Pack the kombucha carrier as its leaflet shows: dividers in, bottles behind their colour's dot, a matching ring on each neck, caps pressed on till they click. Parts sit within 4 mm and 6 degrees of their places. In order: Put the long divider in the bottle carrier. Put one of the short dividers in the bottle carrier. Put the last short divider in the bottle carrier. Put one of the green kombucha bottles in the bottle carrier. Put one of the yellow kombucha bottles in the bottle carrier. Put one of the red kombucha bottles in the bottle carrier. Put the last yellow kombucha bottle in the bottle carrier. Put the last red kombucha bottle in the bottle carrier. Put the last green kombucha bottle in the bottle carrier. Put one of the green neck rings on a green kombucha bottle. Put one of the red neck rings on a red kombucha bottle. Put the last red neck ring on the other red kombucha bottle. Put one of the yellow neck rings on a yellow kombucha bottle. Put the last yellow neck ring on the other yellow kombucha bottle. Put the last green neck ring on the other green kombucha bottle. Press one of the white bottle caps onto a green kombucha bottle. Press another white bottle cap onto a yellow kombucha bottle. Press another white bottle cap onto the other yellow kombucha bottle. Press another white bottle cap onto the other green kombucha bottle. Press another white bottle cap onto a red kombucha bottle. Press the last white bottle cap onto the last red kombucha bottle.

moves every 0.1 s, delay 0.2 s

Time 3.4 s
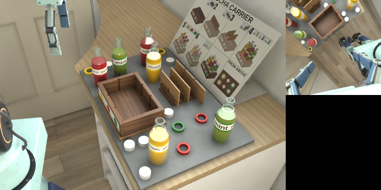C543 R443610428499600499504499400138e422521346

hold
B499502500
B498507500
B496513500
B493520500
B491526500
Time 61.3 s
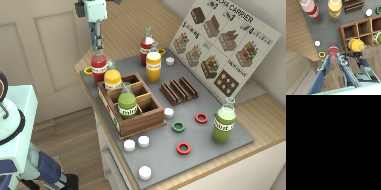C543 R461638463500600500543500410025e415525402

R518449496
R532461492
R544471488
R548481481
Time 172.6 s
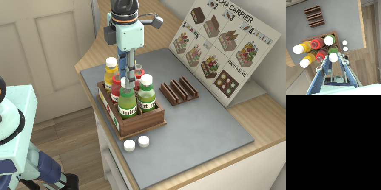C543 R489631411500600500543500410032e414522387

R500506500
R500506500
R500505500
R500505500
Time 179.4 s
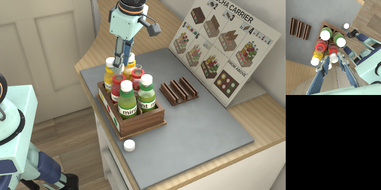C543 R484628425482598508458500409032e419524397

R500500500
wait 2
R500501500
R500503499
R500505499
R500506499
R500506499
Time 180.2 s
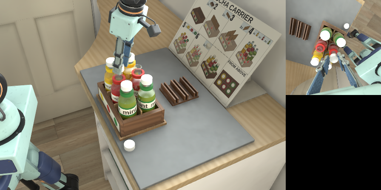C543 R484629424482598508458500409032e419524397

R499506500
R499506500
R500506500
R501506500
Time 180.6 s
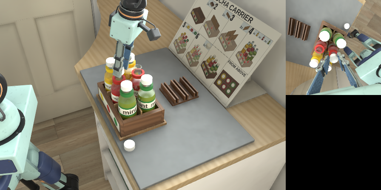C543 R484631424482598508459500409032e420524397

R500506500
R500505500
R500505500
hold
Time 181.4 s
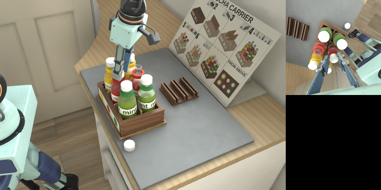C543 R484634424482598508458500409032e421525399

hold
hold
hold
hold
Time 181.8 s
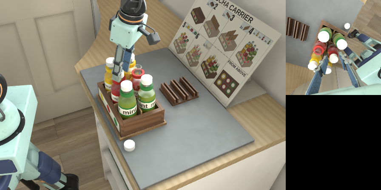C543 R484634424482598508458500409043e421525399

hold
R501491499
R501483496500501500506
R504478481501504499500
R507479464500506500500
R510487450500509500500
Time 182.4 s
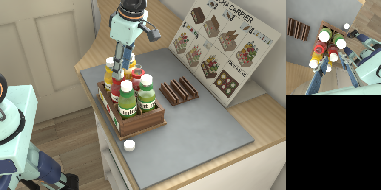C543 R484630424483598508458500409043e420524397

R511497443500510500500
R510511447500511501500e509502500
R509523454499511501500e517504508
R508538466499510500500e523507513
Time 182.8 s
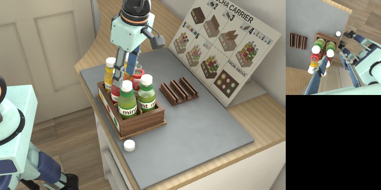C543 R488625404484598511447501415049e418523390

R505549476499510500500
R503558486499509500500
R501560495499506499500
R500555499499503499500
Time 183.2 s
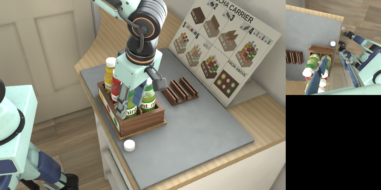C543 R491640388485598513434500425049e428526395

R499544500
R500531500
R500519500
hold
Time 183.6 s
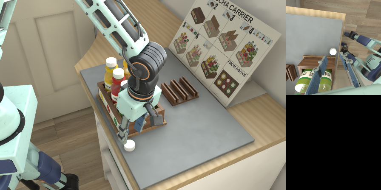C543 R492663387485598513430499429049e443534401

R500502500
hold
hold
hold
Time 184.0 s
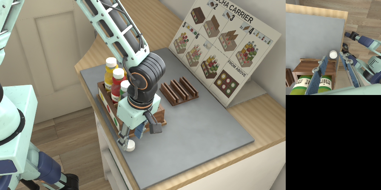C543 R492668387486598513430500428049e446536402

R500507501
R500514501
R500516500
R500512499500500500471
R500507500
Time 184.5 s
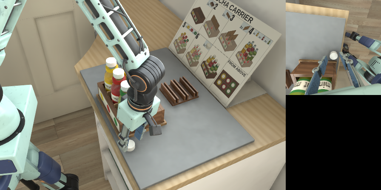C543 R492671387486598513430500428049e448537402

R500503501
R500501500
hold
hold
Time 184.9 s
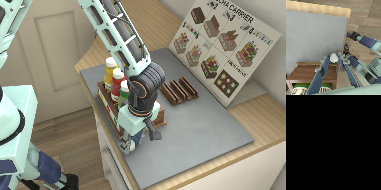C543 R492675387486598513430500428032e450539403

R500493500
R500483500e488492501
R499468500e478486499
R500455500e469481494
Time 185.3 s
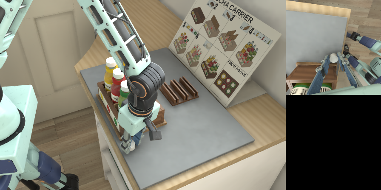C543 R492674387486598513430500428032e450538402

R500446500e464479489
R501442502e463480486
R502442507e466484485
R503444513e470487486
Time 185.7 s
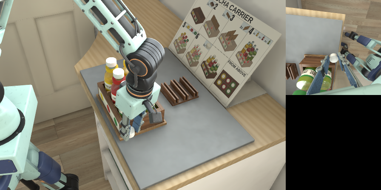C543 R492656387487598513430500429032e437530400

R504453523e477492491
R505462534e486496498
R507474545
R509484553
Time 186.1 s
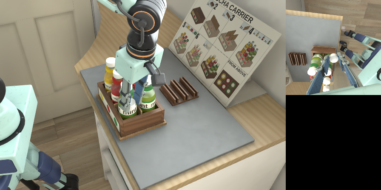C543 R493632392487598513430500429032e424525393

R509493556
R509498556
R507503548
R506507537
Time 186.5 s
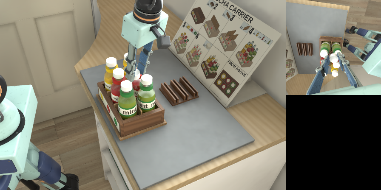C543 R496624414486598513430499429032e423525398

R504510522
R502510510
hold
hold
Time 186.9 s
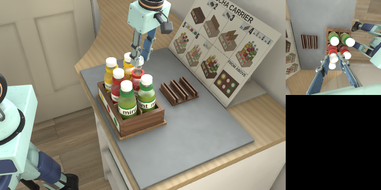C543 R498627430486598513430499429032e427528406

hold
hold
hold
R499501500
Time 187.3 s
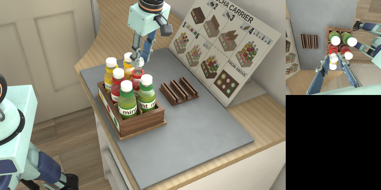C543 R498628431486598513430500429032e427528406

R498503500
R498505500
R499505500
R500506500
R500506500
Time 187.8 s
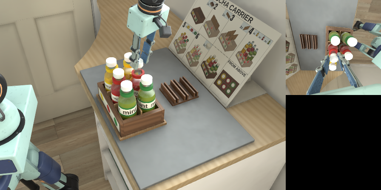C543 R498629431486598513430500429032e427528406

R500506500
R500509500
R500510500
R500512500
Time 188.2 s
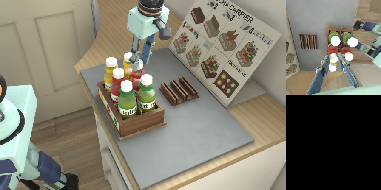C543 R497631431486598514430500429033e427529407

R500511499
R500506500
R500505501
R500505501
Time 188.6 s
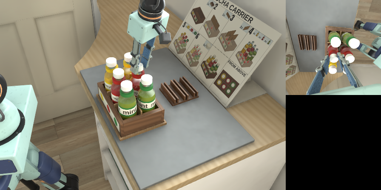C543 R498634431486598514430500429033e428529407

hold
hold
hold
R500506501
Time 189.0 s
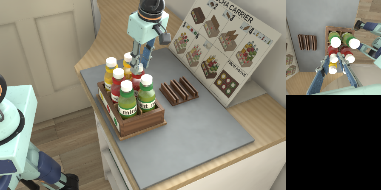C543 R498634431486598514430500429032e428529407

R500507501
R499508501
R499508501e500502506
hold
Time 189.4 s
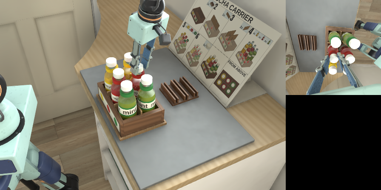C543 R498634431486598514430500429033e429529408

hold
hold
R500504501499500500515
R500501501499500500510
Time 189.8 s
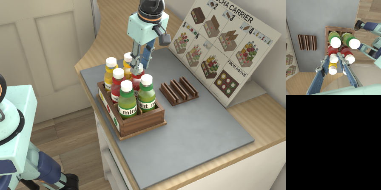C543 R498634431486598514430500429032e428530408

R500499501
hold
R500499500
hold
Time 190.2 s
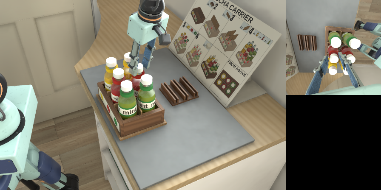C543 R497635431486598513430500429042e428530409

hold
hold
R500491500
R499482500500498500500
R493475497500487498500
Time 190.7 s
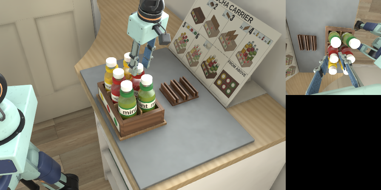C543 R497634431486598513430500429042e428530409

R487473495499476496540
R482476493499469495540
R480482491499466494540
R478485490499464494540
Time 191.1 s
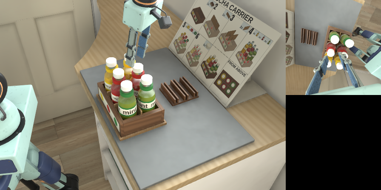C543 R494623429488599510449502414046e423526403

R477487491499464495540
R476488491499465495540
R475489489498466495540
R469486487498469495533
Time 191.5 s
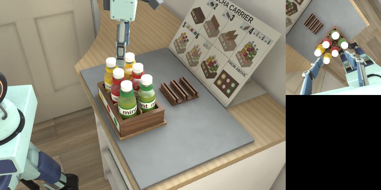C543 R484617425494600503501503400097e413522390

R463485485499474497500
R460484484499485499500e476505450
R463485485
R473490489
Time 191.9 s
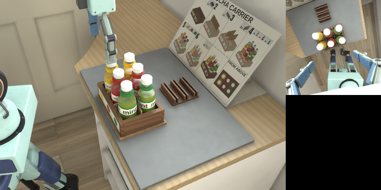C543 R470611419500600500542500409137e402521371

R483494493500501501500
R492497498
hold
hold
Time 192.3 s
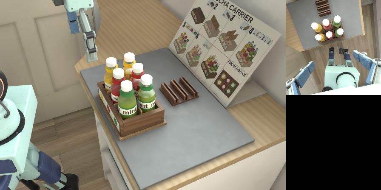C543 R460607415501600500544500410137e395524357

hold
hold
hold
hold
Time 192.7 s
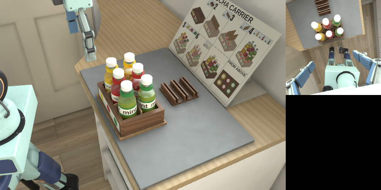C543 R460607415500600500543500410137e395524357

hold
hold
hold
hold
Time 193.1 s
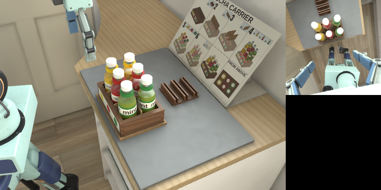C543 R460607415500600500543500410137e395524357

hold
hold
hold
hold
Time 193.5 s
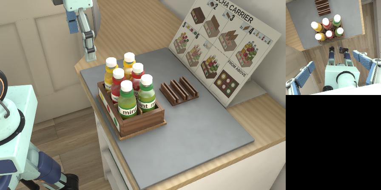C543 R460607415500600500543500410137e395524357

done
